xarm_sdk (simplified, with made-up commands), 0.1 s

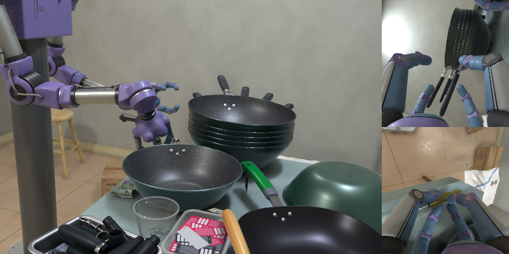R 554 -75 33, 11 49 -86, 83 44 35, 27, tips 0 -29 183, 15 2 178, 0 18 179, -21 -1 179. L 534 172 179, 86 -47 21, -26 -75 -61, 92, tips 0 56 179, 56 0 179, 0 -56 179, -55 0 179. Camera 869 -1341 521, -15 95 -29, 98 17 5
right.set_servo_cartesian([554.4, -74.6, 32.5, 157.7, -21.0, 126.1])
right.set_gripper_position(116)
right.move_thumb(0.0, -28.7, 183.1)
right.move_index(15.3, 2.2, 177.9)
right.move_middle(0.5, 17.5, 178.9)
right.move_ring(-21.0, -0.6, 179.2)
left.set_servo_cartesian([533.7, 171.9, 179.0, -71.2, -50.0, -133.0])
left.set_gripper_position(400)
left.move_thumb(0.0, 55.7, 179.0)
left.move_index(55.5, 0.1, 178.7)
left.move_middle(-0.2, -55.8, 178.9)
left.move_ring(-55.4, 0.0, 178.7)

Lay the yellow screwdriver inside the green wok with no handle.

right.set_servo_cartesian([554.4, -74.7, 44.5, 157.8, -20.6, 126.1])
right.set_gripper_position(59)
right.move_thumb(0.0, -24.7, 181.6)
right.move_index(15.9, -0.7, 179.0)
right.move_middle(0.5, 17.4, 178.9)
right.move_ring(-10.2, -8.5, 175.3)
left.set_servo_cartesian([533.7, 171.8, 179.0, -71.2, -50.0, -133.0])
left.move_thumb(0.0, 55.8, 179.0)
left.move_index(56.0, 0.1, 179.4)
left.move_middle(-0.1, -56.2, 178.9)
left.move_ring(-55.9, 0.0, 179.4)
